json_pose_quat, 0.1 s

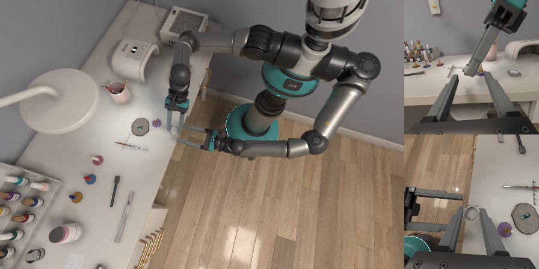R 363 -391 67, 52 2 -85, 5 -100 0, 33. L 364 -357 53, 5 -100 -1, -100 -5 0, 54. Camera 625 -229 785, -36 -6 -93, -30 95 5
{"right": {"position": [0.363, -0.391, 0.067], "rotation": [0.006, -0.962, -0.023, -0.272], "gripper": 0.033}, "left": {"position": [0.364, -0.357, 0.053], "rotation": [0.484, 0.514, -0.492, 0.510], "gripper": 0.054}}

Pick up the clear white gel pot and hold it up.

{"right": {"gripper": 0.000}, "left": {"position": [0.364, -0.379, 0.053], "rotation": [0.483, 0.515, -0.492, 0.510]}}
